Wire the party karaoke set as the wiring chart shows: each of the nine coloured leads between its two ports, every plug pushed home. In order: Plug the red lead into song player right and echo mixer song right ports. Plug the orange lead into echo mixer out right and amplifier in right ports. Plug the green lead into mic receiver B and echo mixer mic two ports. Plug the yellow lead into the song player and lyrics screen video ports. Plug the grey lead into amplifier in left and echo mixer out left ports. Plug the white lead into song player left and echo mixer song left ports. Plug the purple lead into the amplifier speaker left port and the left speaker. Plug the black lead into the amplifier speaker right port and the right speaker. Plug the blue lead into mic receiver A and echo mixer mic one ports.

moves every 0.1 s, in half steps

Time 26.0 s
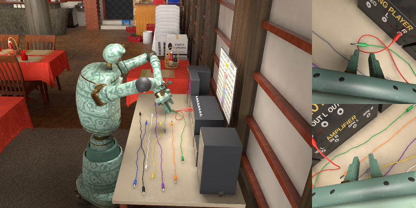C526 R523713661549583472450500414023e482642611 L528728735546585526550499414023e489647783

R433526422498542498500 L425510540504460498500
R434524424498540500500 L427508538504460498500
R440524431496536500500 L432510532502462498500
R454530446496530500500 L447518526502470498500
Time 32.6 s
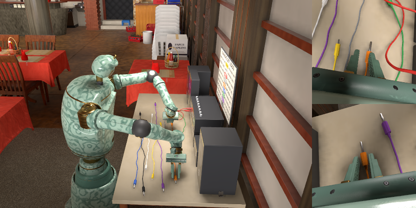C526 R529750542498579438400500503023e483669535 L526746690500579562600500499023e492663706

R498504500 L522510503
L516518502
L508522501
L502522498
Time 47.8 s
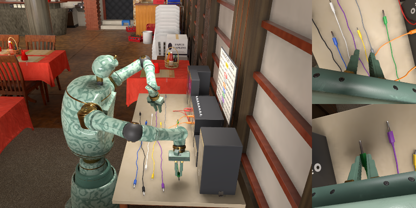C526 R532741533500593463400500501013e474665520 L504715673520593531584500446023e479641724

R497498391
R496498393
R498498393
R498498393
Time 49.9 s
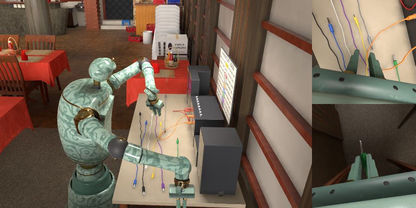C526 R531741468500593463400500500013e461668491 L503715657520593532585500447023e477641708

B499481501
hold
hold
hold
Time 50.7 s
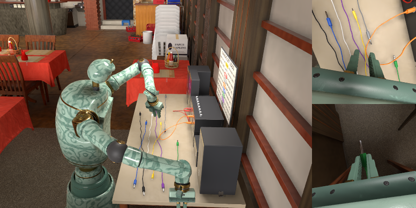C526 R531740464500593463400500499013e461668486 L503715653519593531585500447023e477641703

L516492486500494500500
L532484471500488500500
L549480455500480500500
L563478447500476498500
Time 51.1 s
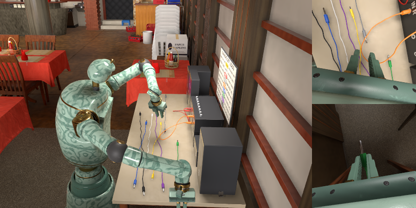C526 R531740464500593463400500499013e461668486 L509713648517593533589500454023e480640697

L571486440500472498500
L574500436500472498500
L574520436500472498500
L571540440500472498500
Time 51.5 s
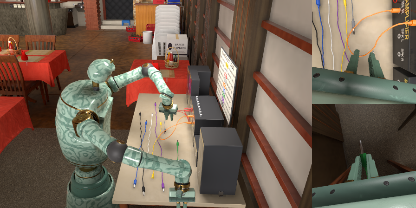C526 R531740464500593463400500499013e461668486 L524713635509593536596500473023e487643678

L562558449500474498500
L551572456500476498500
L536582468500482498500
L522586480500488498500
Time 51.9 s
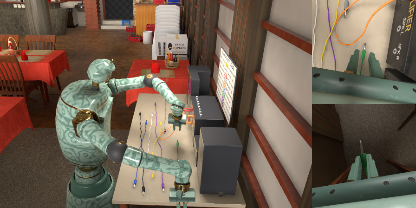C526 R531740464500593463400500499013e461668486 L534727625502593537600501491023e491656661

L509576493500492496500
L502558498
L500532502498498498500
hold
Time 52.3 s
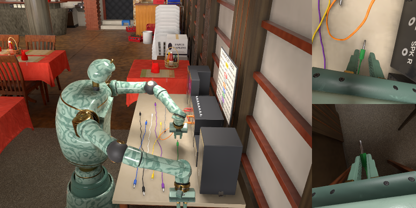C526 R531740464500593463400500499013e461668486 L535739624502593538600500495023e492665658

hold
hold
L498518498
L498538498
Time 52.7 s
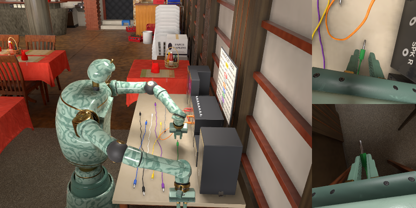C526 R531740464500593463400500499013e461668486 L535740624502593537600500495023e492666658

L496548498
L498544500
L498536500
L498528500500502500500
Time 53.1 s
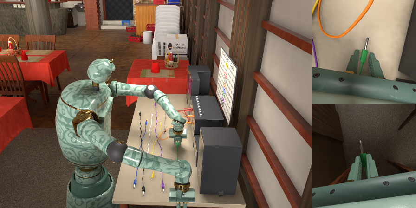C526 R531740464500593463400500499013e461668486 L535750623502593537600500495023e492672656

L500514500
hold
hold
L500504500500500500476
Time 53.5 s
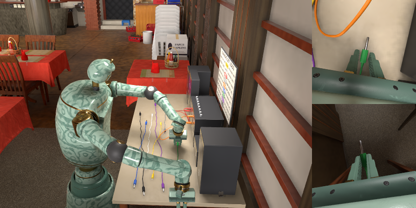C526 R531740464500593463400500499013e461668486 L535751623502593537600500494024e492673656

hold
hold
L500504502
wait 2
R501498524500492500500 L500478502500508500500
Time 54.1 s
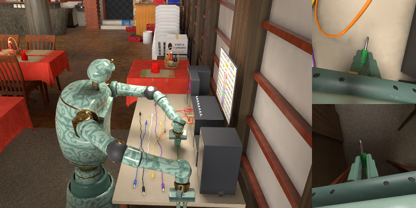C526 R531740464500593463400500499013e461668486 L535751623502593537600500494013e492673656

R502498551500482500500 L498450502500516500500
R503494579500472500500 L496420500500526500500
R503494595502466500500 L492408499500532500500
R504496605502462500500 L494410501500536500500
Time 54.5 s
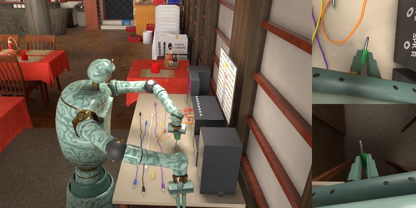C526 R532740479507593463402500481013e460666485 L535737623509593536597499477013e492662661

R504498607502460500500 L494424501500538502500e492446531
R505496609500460500500 L496438502500540502500
R505494609500460500500 L496450502500540500500
R505496611502460500500 L496456502500538500500
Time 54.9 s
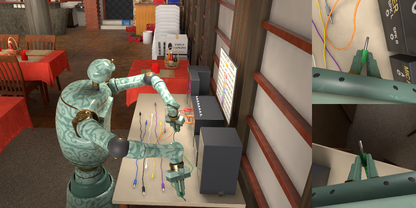C526 R533739501517592466411500454013e463664488 L534724624519593532587500450013e490651667

R505496611502460500500 L496458502502538500500
R505496611502460500500 L496460502502540500500
R503494613500460500500 L496460502500540500500
R503496611500460500500 L496462502500538502500
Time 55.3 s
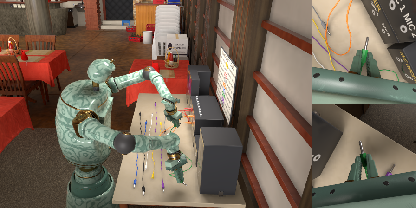C526 R534738525526593473428500431013e469662494 L533716624528592526569500428013e488645673

R503496611502460500500 L500464502500538502500
R503496611502460502500 L506468501500540500500
R503494611502460500500 L512470501500540500500
R503494613500460500500 L520476500500540500500
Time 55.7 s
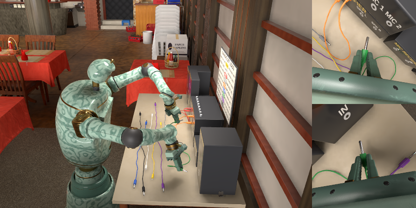C526 R535737548532593481451500413013e476661504 L534709624533593518546500411013e486641679

R503496613500460500500 L526480501500540500500
R503496611502460500500 L532484502500538500500
R505496611502460500500 L536490502500538500500
R517500599502462500500 L536510500500538500500
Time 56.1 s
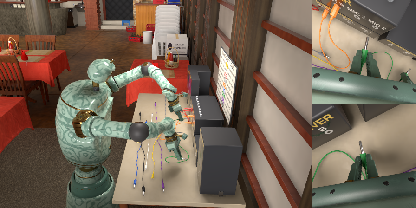C526 R535737571536593491478499403013e482661516 L541706624536593508519501402013e485641682

R534504587500466500500 L534530500498536500500
R546508552500476498500 L528546499498528500500
R548510520500488498500 L520548500500520498500
R532506502502494498500 L510532497
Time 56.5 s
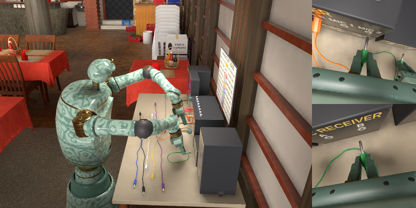C526 R544739583537593498496499400013e486665527 L547714624537593499498500400013e487648684

R512500497
hold
hold
R500500498
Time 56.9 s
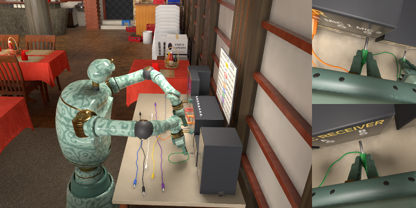C526 R546739583538593499497500400013e486665527 L548715624538593499497500400013e488649684

R502500496
R503500492
R505498491
R505498491
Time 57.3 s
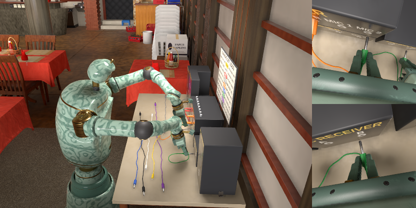C526 R546739582538593499497500400013e486666526 L548716624538593499497500400013e488649684

R505498493500500498500
R505498493
R507498495 L502500504
R508498497 L505500507
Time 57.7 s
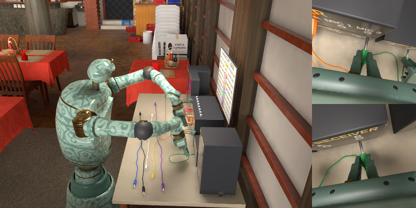C526 R548739580538592499497500400013e486666526 L548716624538593499497500400013e488649684

R510500501 L509500505
R510498501 L510500501
R510498499 L510498499
R510498499 L512498499
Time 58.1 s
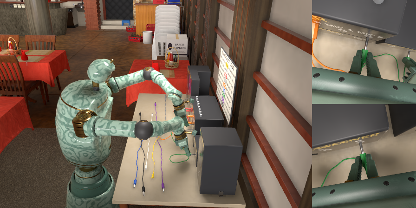C526 R550739580538592499497500400013e486666527 L550716625537593499497500400013e488650683

R510500499 L512498499
R510498499 L512498501
R510498499 L510498501
R512500499 L512498501
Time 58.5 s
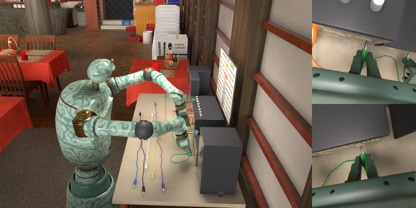C526 R552739580538593499497500400013e486667528 L552716624537593499496500400013e488651682

R514500500 L514498502
R512500499 L516498502
R512500499 L516500502
R516500498 L514500502
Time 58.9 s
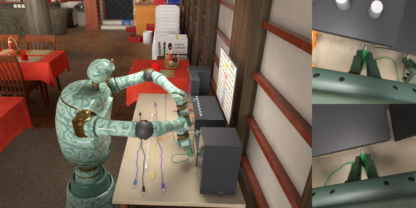C526 R553739580538593499496500400013e487667529 L554716624537593499497500400013e489651681

R518500498 L518498502
R522500499 L520500502
R524500499 L524500503
R522500499 L526500503
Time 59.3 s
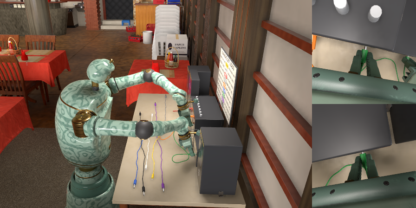C526 R556739580537593499496500400013e487668531 L556716624536593499496500400013e489652679

R520500498 L524500503
R518500498 L520500502
L518500502
R518500498
